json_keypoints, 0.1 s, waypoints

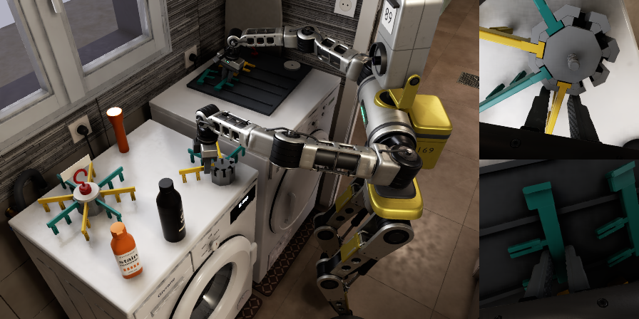R 591 -493 969, 20 -10 -98, 88 -42 22, 17. L 593 69 982, 8 2 -100, -29 96 0, 24. Base. Camera 401 1005 1915, 6 -72 -69, -100 -9 0
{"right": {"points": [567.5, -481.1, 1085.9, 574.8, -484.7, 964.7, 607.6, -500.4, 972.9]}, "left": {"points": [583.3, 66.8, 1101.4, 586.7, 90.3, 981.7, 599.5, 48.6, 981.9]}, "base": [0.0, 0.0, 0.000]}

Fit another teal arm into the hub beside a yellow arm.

{"right": {"points": [566.1, -480.4, 1104.7, 582.0, -487.3, 985.5, 600.0, -495.7, 990.1]}, "left": {"points": [583.3, 65.8, 1118.4, 586.8, 89.4, 998.7, 599.5, 47.6, 998.9]}, "base": [-0.5, 0.0, 0.000]}
